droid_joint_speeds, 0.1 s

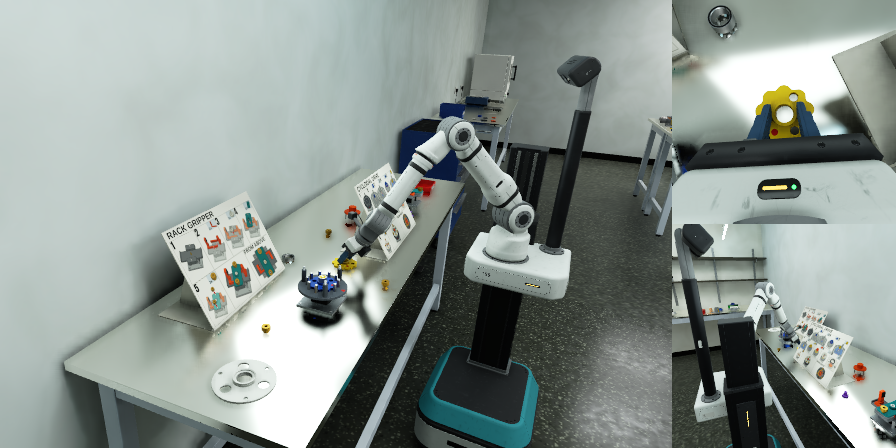R joints 46 38 107 -69 33 -63, 384 -504 32, -15 -58 -80, -97 25 0, 35. Torso joints 483. Base. Camera 1783 133 763, -84 -41 -36, -45 89 4

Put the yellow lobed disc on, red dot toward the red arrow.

[-0.10, -0.16, -0.25, 0.57, 0.12, -0.86, 1.00, 0.000, 0.000, 0.000, 0.00]
